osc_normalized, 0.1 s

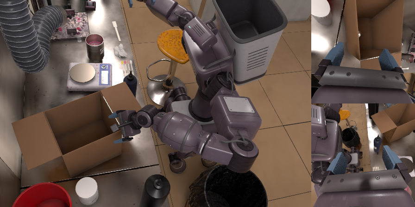R 460 -196 504, -6 86 -50, 100 5 -4, 94. L 653 327 297, 63 -21 -75, 7 -94 32, 94. Camera 729 860 1274, -22 -53 -82, -97 22 12

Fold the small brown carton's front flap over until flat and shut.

[0.000, 0.000, 0.000, 0.000, 0.000, 0.000, -1.00, -0.072, 0.046, -0.023, -0.007, -0.036, -0.102, -1.00]
